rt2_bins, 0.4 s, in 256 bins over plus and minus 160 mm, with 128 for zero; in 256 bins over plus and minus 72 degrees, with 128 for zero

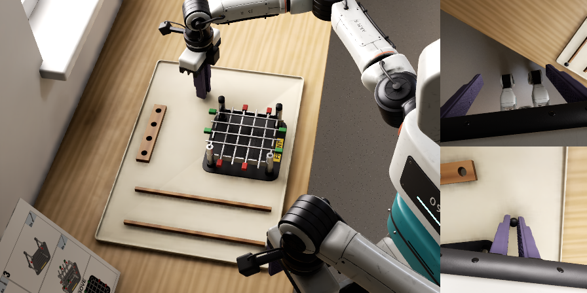R 300 -664 27, 0 0 -100, -80 -60 0, 15. L 441 24 263, 0 0 -100, 0 -100 0, 128. Camera 704 362 1260, -24 -55 -80, -90 44 -4

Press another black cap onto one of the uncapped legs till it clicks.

0 146 175 173 128 128 128 255 128 128 128 128 128 128 0
